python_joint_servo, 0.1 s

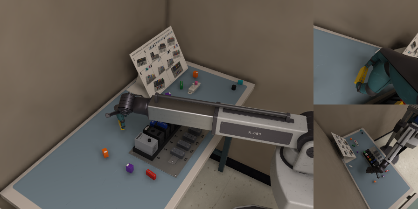R joints 2 87 242 -31 -68 60, 841 -106 103, -3 0 -100, 57 -82 -2, 24, tips 15 14 122, 15 74 123, 7 32 70, -8 29 64, -17 31 57. Torso joints 698. Base. Camera 422 902 1142, 18 -74 -65, -97 -25 1
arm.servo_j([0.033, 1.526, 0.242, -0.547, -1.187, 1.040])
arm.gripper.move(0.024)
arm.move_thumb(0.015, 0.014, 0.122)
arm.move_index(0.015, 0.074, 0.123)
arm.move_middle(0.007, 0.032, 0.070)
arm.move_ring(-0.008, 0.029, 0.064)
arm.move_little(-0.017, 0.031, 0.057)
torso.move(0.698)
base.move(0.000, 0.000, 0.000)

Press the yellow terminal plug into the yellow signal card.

arm.servo_j([0.112, 1.558, 0.183, -0.415, -1.094, 0.735])
arm.gripper.move(0.009)
arm.move_thumb(0.015, 0.026, 0.120)
arm.move_index(0.016, 0.061, 0.122)
arm.move_little(-0.016, 0.031, 0.058)
